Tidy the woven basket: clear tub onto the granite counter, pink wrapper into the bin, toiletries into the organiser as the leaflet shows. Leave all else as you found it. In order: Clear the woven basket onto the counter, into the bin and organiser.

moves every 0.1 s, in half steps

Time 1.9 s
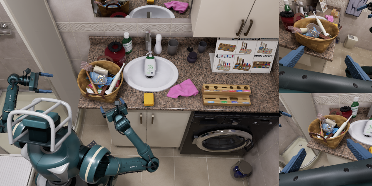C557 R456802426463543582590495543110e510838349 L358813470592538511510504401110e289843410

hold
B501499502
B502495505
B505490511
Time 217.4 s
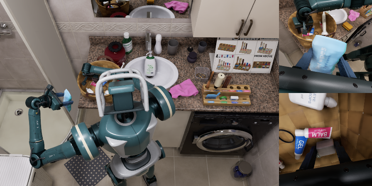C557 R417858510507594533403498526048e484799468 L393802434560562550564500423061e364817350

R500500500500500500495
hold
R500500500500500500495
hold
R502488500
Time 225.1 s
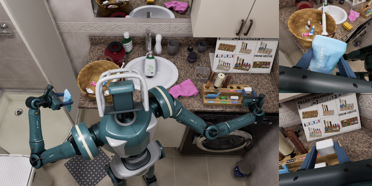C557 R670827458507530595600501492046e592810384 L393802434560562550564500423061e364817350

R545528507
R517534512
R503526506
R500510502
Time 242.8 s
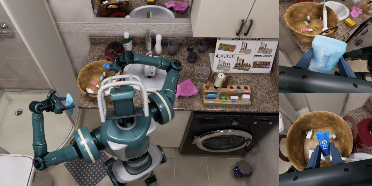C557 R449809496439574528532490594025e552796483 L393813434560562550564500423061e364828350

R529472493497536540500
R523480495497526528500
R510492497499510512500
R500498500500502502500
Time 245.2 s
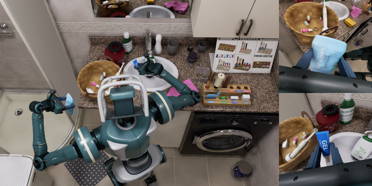C557 R495819507443557560573500569025e581830446 L393813434560562550564500423061e365828350

R607526516504524502500
R608522509504524502500
R610522503504524502500
R611518497506524503500
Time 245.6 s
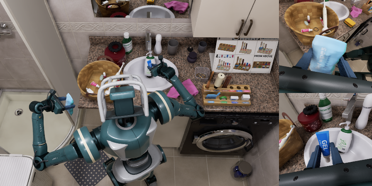C557 R518824510453554570583499555025e584837424 L393813434560562550564500423061e365828350

R610516489506524503500
R609514482506524503500
R607512478504522502500
R604512472504524502500
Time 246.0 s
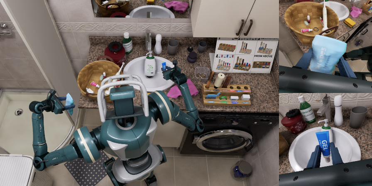C557 R542826506465550579591499541025e581842404 L393813434560562550564500423061e365828350

R601510463506524503500
R594504455506520503500
R591500448504516502500
R583498441504512502500e477486425
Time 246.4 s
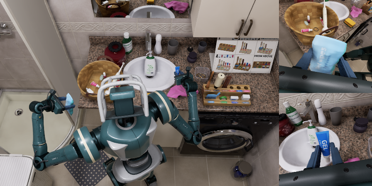C557 R563827497477546585596499527025e575842387 L393813434560562550564500423061e365828350

R578496435504508500500
R575492428504508500500
R573488426504508500500
R573488426504508500500
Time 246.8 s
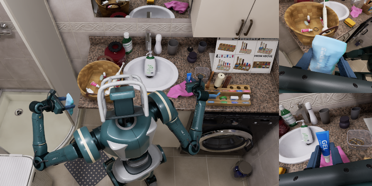C557 R580825482482544588598499520025e569839372 L393813434560562550564500423061e365828350

R573488426504506500500
R576488432504506500500
R582490437504508500500
R586492450508508501500
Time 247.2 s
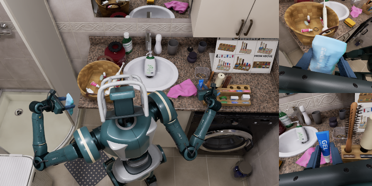C557 R597823467487541590599499515025e565836364 L393813434560562550564500423061e365828350

R593490463512510499500
R601492478516510498500
R608492488519512496500
R609494495521512496500
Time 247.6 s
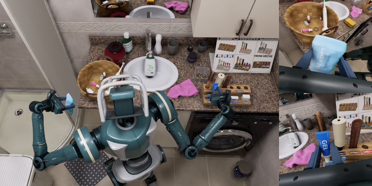C557 R618821461493531595600497508025e568836368 L393813434560562550564500423061e365828350

R611496497521512496500
R608504503520512498500
R605512512518512498500
R600522524516512498500
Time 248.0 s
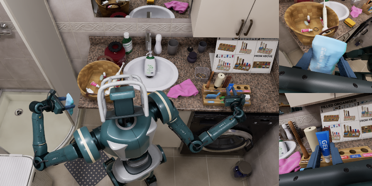C557 R642822462501516599600495500025e576837378 L393813434560562550564500423061e365828350

R599532532514510498500
R597538535514510498500
R589536535512510497500
R556524523508506499500
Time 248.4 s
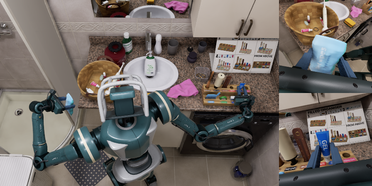C557 R662829469507505600600494493025e586834394 L393813434560562550564500423061e365828350

hold
hold
hold
hold
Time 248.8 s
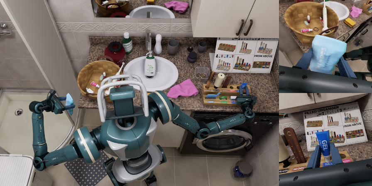C557 R664830470508504600599494492025e587834396 L393813434560562550564500423061e365828350

hold
R503500529
R506500551498498498500
R505510545
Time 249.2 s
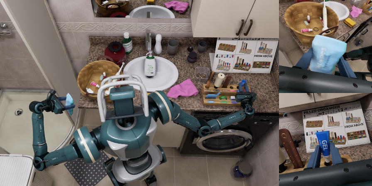C557 R665831477507505600599493493025e588833399 L393813434560562550564500423061e365828350

R503520523
R501516506
hold
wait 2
R500502500500500502500
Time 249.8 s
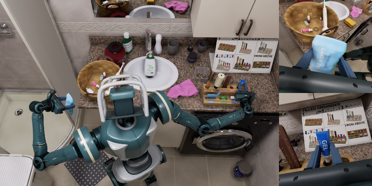C557 R665833478507505600599493493025e589833401 L393813434560562550564500423061e365828350

R500506500
R498510498502498502500
R498510500
R500510500500500500500
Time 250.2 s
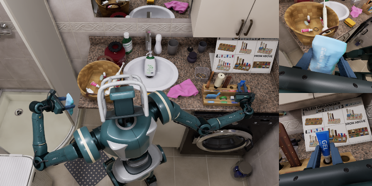C557 R665835478506504600600494494025e589833402 L393813434560562550564500423061e365828350

R500510500
R500512500
R500512500
R500512500
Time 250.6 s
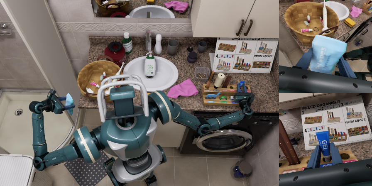C557 R665837478507505600600494494025e589833402 L393813434560562550564500423061e365828350

R500510500
R500510500
R500510500
R502512500
